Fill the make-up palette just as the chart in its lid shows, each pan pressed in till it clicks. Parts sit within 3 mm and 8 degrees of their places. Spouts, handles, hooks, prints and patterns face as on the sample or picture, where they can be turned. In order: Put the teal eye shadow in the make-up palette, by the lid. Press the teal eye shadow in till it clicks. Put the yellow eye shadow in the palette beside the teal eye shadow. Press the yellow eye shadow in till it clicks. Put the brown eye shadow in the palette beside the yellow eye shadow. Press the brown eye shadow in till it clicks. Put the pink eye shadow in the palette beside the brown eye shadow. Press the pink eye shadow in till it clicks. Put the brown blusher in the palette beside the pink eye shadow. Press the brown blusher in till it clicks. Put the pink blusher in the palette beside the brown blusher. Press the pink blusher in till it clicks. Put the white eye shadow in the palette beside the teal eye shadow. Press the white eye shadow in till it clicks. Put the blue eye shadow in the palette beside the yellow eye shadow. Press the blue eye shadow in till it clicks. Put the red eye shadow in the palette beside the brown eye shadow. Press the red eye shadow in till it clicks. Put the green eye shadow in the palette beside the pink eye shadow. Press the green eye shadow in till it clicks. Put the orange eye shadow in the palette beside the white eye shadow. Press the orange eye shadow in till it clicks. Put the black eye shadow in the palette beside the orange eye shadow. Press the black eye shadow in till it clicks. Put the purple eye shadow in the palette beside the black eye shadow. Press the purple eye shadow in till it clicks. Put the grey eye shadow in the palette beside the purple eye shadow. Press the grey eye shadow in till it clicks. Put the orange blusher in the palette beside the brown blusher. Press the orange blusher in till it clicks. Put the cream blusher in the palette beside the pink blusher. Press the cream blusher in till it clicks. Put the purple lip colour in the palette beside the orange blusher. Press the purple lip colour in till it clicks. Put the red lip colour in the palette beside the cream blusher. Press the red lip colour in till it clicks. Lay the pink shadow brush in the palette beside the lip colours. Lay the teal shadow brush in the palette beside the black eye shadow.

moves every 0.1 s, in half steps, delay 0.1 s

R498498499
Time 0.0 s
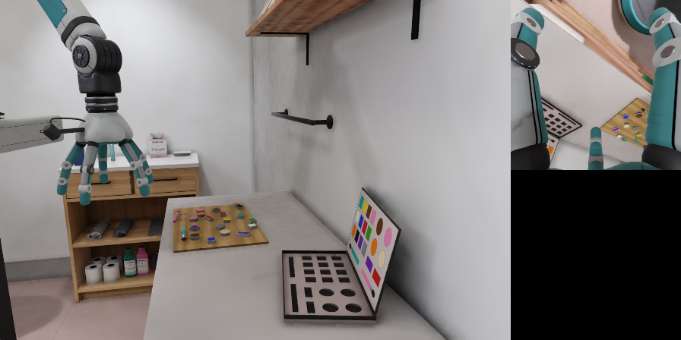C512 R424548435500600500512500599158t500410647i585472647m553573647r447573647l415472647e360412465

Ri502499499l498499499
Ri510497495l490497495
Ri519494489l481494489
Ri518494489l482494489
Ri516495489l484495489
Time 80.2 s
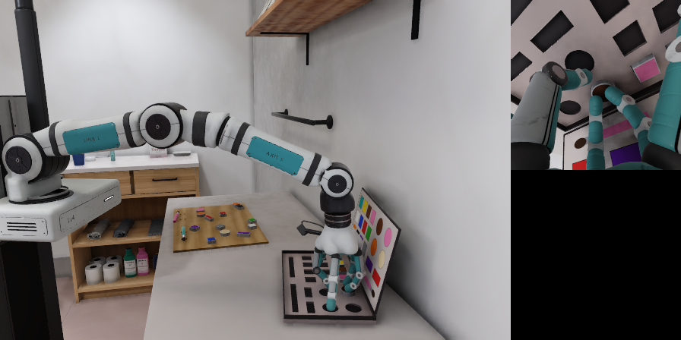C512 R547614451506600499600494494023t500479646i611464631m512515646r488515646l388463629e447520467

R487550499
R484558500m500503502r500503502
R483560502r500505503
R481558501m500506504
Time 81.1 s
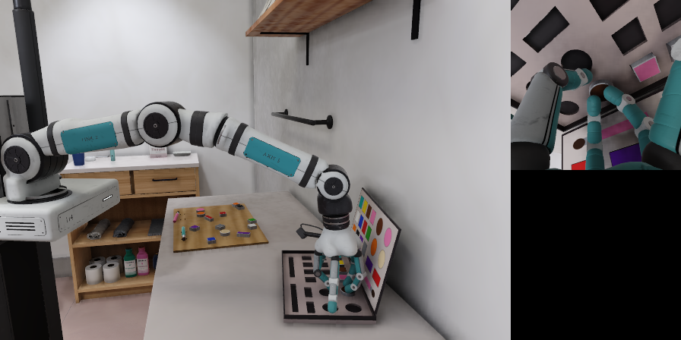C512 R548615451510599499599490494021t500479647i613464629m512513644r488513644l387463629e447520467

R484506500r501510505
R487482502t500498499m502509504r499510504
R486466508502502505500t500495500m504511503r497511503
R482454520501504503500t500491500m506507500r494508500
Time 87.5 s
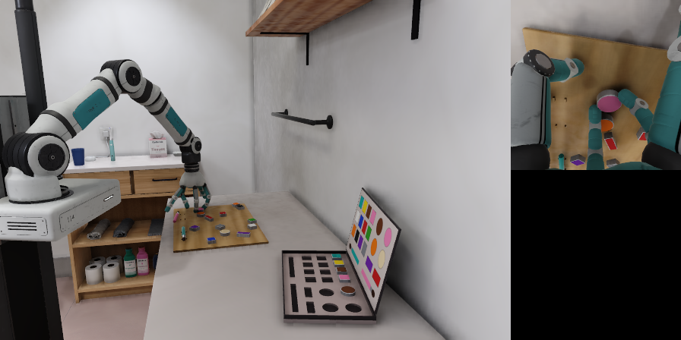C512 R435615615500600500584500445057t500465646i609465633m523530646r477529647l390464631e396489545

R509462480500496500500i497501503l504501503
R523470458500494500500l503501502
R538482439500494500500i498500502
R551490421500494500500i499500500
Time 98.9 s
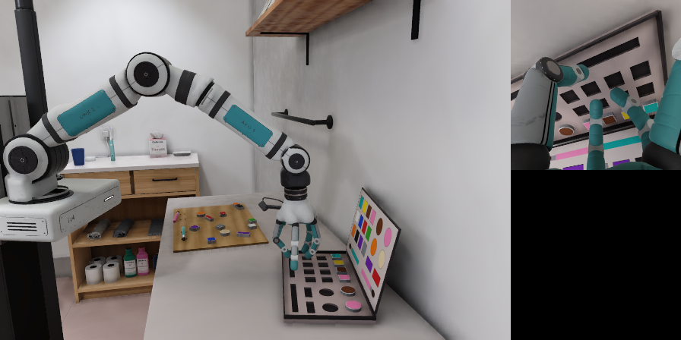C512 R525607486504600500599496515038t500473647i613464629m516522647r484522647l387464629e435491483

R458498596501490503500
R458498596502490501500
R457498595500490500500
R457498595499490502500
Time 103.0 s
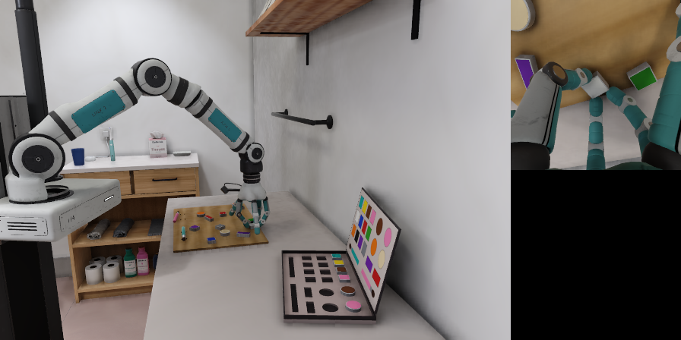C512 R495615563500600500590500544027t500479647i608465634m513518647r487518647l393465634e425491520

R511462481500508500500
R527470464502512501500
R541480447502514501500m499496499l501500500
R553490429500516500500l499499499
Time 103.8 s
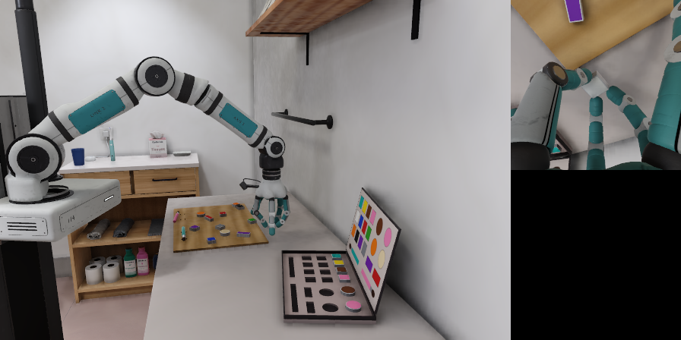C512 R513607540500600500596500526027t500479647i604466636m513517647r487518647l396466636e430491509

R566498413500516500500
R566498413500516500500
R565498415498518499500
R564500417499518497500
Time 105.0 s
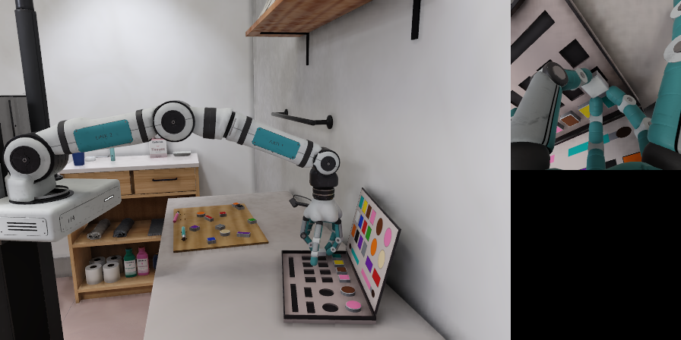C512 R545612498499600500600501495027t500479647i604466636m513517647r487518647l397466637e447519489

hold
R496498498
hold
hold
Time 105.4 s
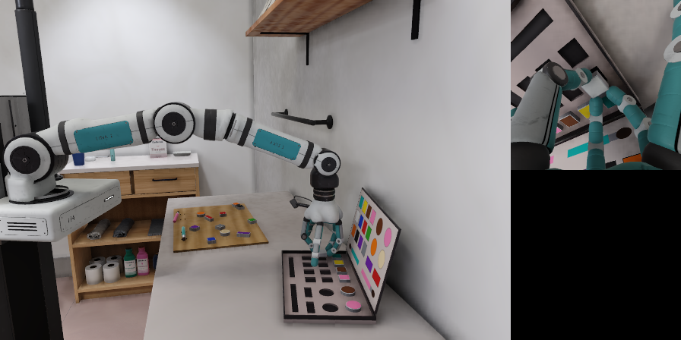C512 R545612498500600500600500495027t500479647i604466636m513517647r487518647l397466637e448520489

R496502498501502498500
R496506498500504500500
R496506498m498497498r500497499
R498508499
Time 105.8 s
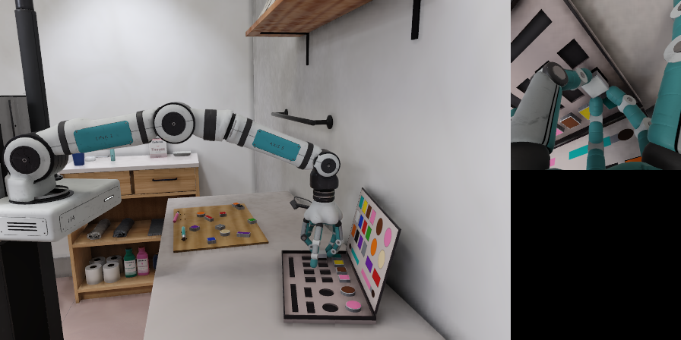C512 R545614498499600500600501493027t500479647i604466636m513517647r487518647l397466637e448520489

R498506499
R496504498
hold
hold
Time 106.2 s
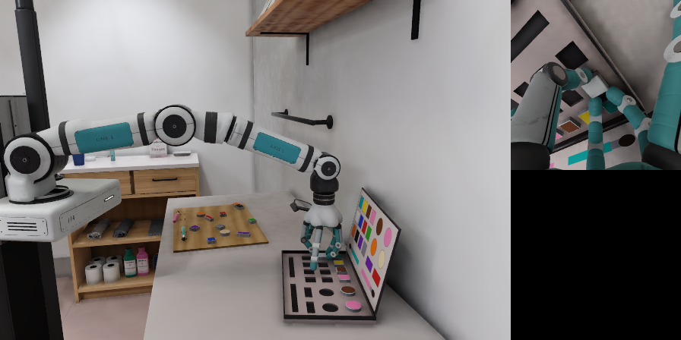C512 R545615498499600500600501493027t500479647i604466636m512517647r487517647l397466637e448522489

R498498499
hold
Rm499498499r501498499
R496498498t500501500m500499500r500499500
Rt500499500m500501500r500501500
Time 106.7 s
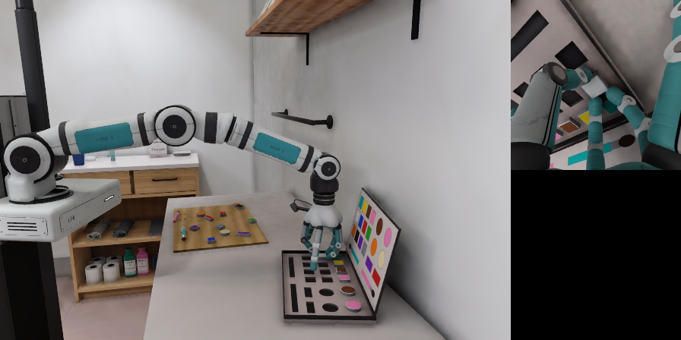C512 R545615498499600500600501493027t500479647i604466636m512517647r487517647l397466637e448522489

R496498498r499501500
Rt500499500m501501500
Rt500499500m501501500r499501500
Rt500497500m503503500r498503500
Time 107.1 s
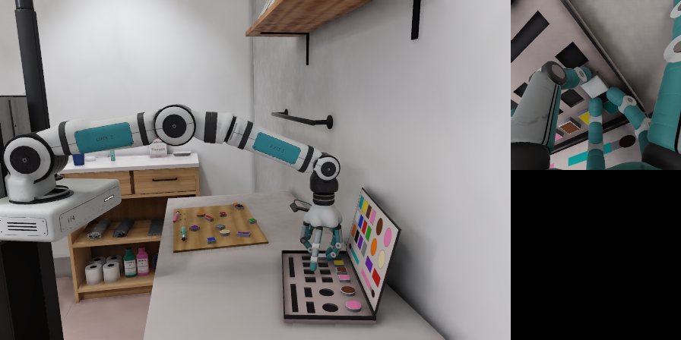C512 R545616498499600500600501493029t500477647i604466636m513518647r486518647l397466637e448522489

Rt500496500
Rm503504500r499502500
Rt500499500r499501500
R498496499t500504499i509497493m499500500r501499500l490497492
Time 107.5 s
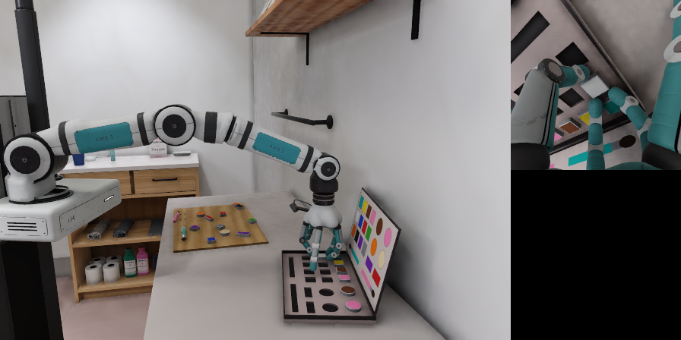C512 R545616498499600500600501493035t500474647i604466636m515520646r485520647l397466637e448522489

R498486499t500508499m497496501r504496500
R498474499t500510500i507498494m494493501r506493500
R496478498t500511500m493491500r507491500
R496488498t500504500m495494500r504494500l499500499
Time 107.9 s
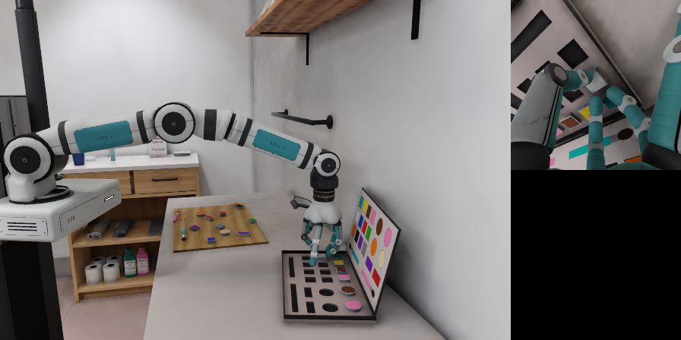C512 R545613498500600500600500493026t500480647i612463630m513518647r487517647l388464630e448520489

R496494498500498500500t500504498i500500499m497497498r502497498l502501502
Rt500502499i502499498m499498499r501498499l499500500
R496498498t500504500m498496500r502497500
R496502498t500501499i503499497m499498499r501498499l501500501
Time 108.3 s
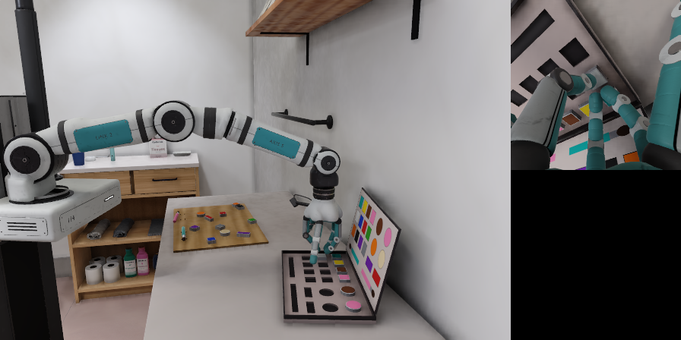C512 R545612498500600500600500494011t500487646i609464632m508512646r492511646l387464629e447519489

R496504498t500501499i500501500m498498499r502498499l505501504
R496506498t500501501i502500498m499499500r501499500l501500500
R496508498t500502500i502499498m499499500r501499500l500500501
R498512499i502499498l501501502
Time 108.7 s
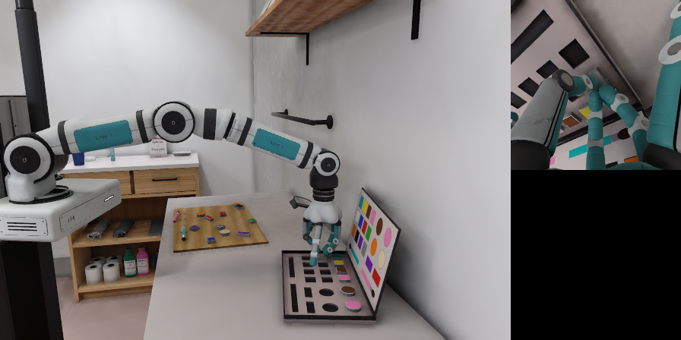C512 R545613498500600500600500494007t500489646i609465633m507510646r493509646l390464631e448520489

R498520499t500500501i504498496m499499500r501500500l498499498
R496534498t500501500i503499497m499500500r501500500l499500499
R496546500t500501500i501500499m499500500r502500500l502500501
R496554500l504501504
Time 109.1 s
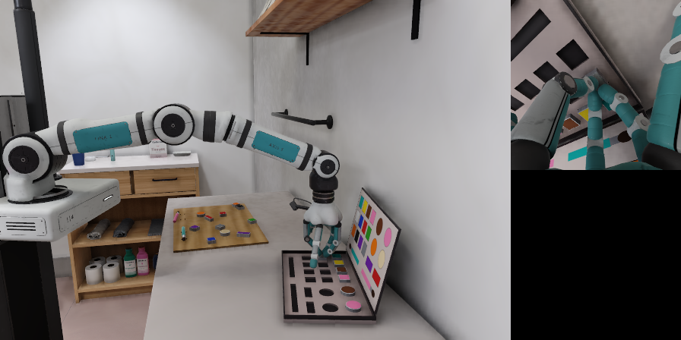C512 R545614498501600500600499494004t500491646i610464632m507508646r492508646l389464630e448522489

R494556499i499500501l504501503
R494556499l504502504
Rl501501501
hold
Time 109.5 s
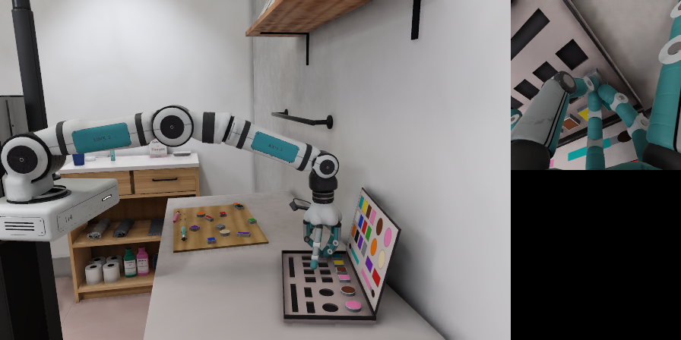C512 R545614498501600500600499494004t500491645i608465634m507508645r492508645l395466636e448523489

R494554499
R494542499
R494528499
R494504499
R491480500502498501500i499501500
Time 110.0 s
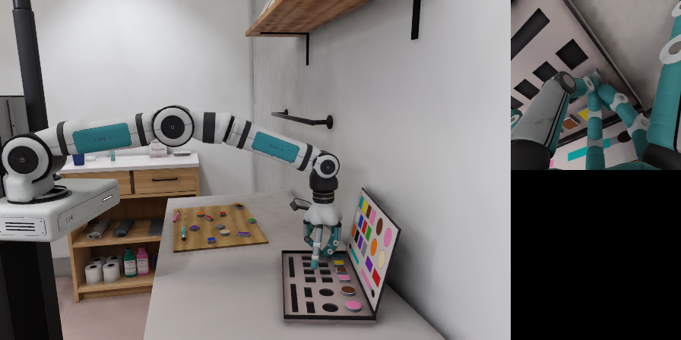C512 R545614498501600500600499494004t500491645i608464633m507508645r492508645l394466635e448523489

R483462502500496500500t500496501i501500499m501503501r499503501l497499497
R473454508501494498500t500488502i503499497m505509501r494509501l496498497
R452470517500492500500t500483501i506498495m508513500r492513500l493497494
R432488524500490500500t500486500m508511500r493511500
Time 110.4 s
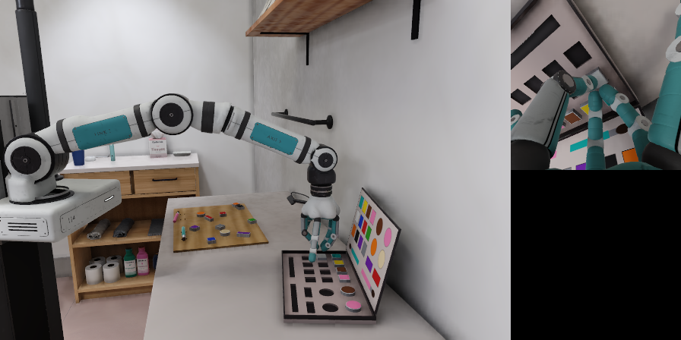C512 R542609499500600500600500497010t500487646i608465633m508511646r492511646l393466635e446513489

R416496531500488500500l496499496
R406498533500488500500
R403498535500490500500
R403498535501490503500r499501500l497499497
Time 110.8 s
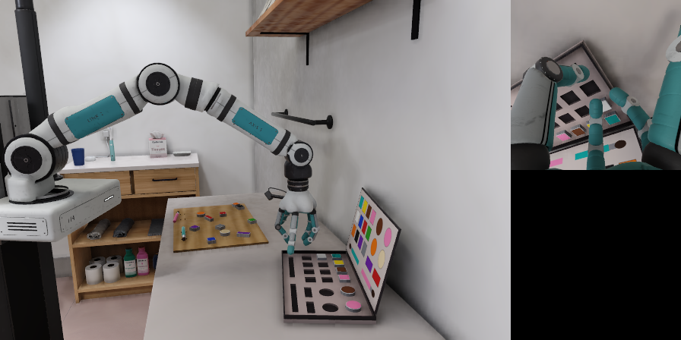C512 R526607506501600500600499505036t500474646i613463629m516521646r485521646l389464631e437494492

R403500535501490503500
R404500534500490500500
R403498535500488500500
R403498535501488503500
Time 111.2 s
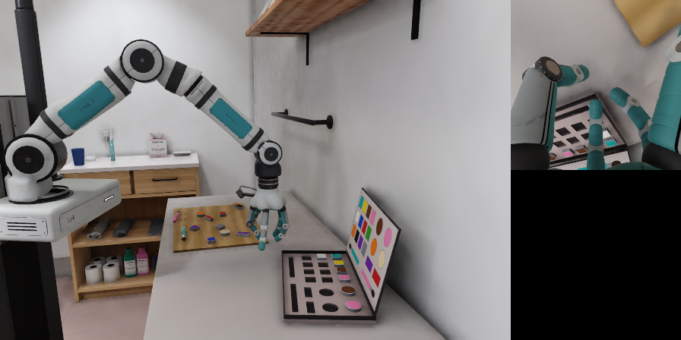C512 R505607514501600500599499512037t500474646i613463629m516522646r484522646l389464631e427481496

R405498536501490503500
R405498535500490500500
R405498535500490500500
R409500532502488501500
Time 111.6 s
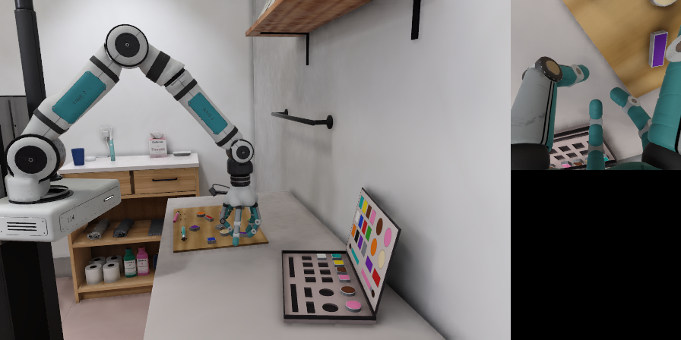C512 R485607523501600500598499521037t500474646i613463629m516522646r484522646l389464631e416472499

R420500529501488503500
R432500524499490502500
R449500518500492500500
R464502512502492501500
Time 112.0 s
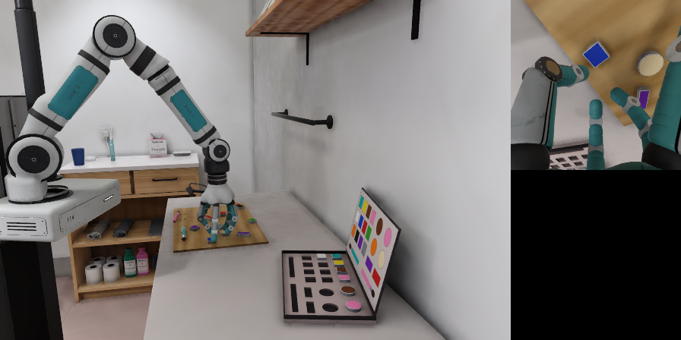C512 R467608530500600500596500529037t500474646i613463629m516522646r484522646l389464631e408467502

R478502506
R490500501500498500500
R496498500
hold
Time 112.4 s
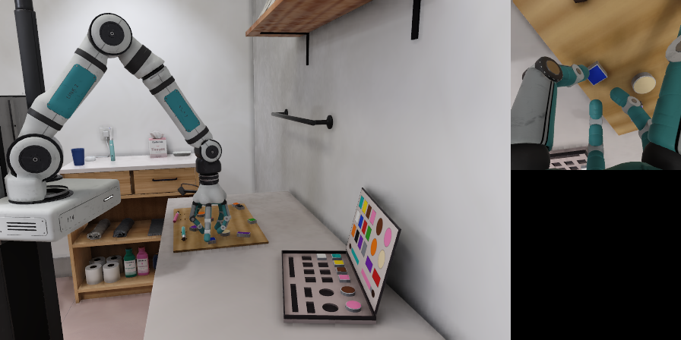C512 R462608532500600500595500532037t500474646i613463629m516522646r484522646l389464631e405466503

hold
R499516497
R501532498
R501532498
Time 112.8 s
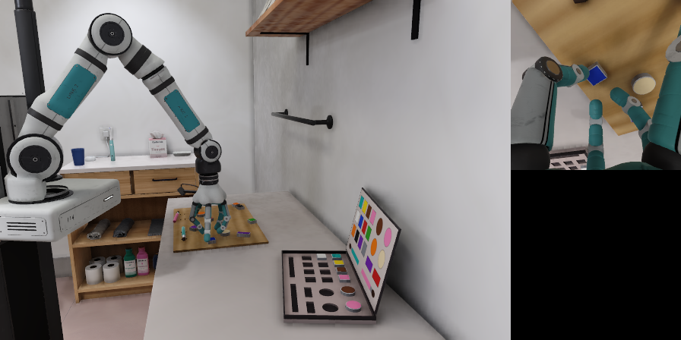C512 R462609532500600500595500533037t500474646i613463629m516522646r484522646l389464631e406466503

R498522499t500501500m499499500r501499500l498499498
R496514498t500504500m497497500r503496500
R496508498
Rt500504500m497496500r503496500l499500499
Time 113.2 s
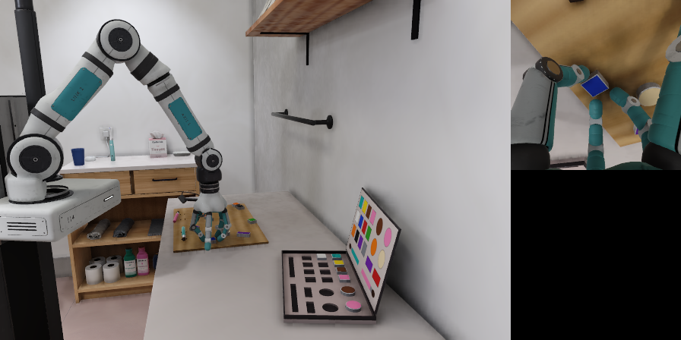C512 R462615532500600500595500532035t500475646i613463629m515521646r485521646l388464630e410469505

Rt500504500m497496500r503496500
Rt500504500m497496500r503496500
Rt500501499i499500501m499499499r501499499
R498498499t500502498i497501502m499499498r501499498l501500501
R498490499i496501503l502501501
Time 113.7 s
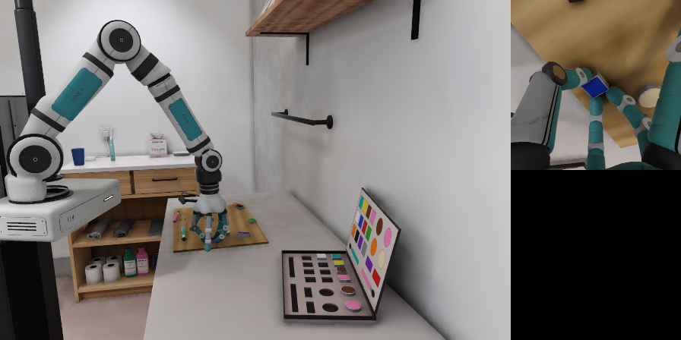C512 R462616532500600500595500532027t500478647i613463629m512518647r488517647l389464631e410469505

R501478498t500504499i497501503m499497499r502497499l502501502
R507466492i495502504
R516462488500504500500i495502504l504501503
R537470479500508500500i497501503r501497499l502500501
